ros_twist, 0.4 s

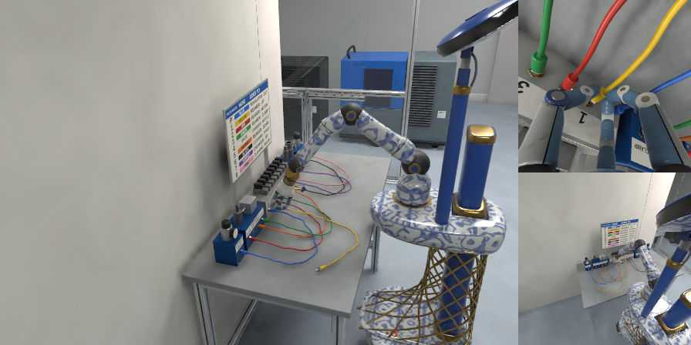R 650 81 874, 38 0 -92, -14 99 -6, 7, tips 0 -16 146, 7 7 143, -3 8 142. Base. Camera 41 1687 1928, 36 -82 -45, -93 -36 -7

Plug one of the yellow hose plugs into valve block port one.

twist: {linear: {x: 0.028, y: 0.000, z: 0.001}, angular: {x: 0.00, y: 0.16, z: -0.02}}
gripper: {position: 0.028}
thumb: {thumb_x: 0.000, thumb_y: 0.000, thumb_z: 0.000}
index: {index_x: 0.000, index_y: 0.000, index_z: 0.000}
middle: {middle_x: 0.000, middle_y: 0.000, middle_z: 0.000}
cmd_vel: {linear: {x: 0.000, y: 0.000}, angular: {z: 0.000}}
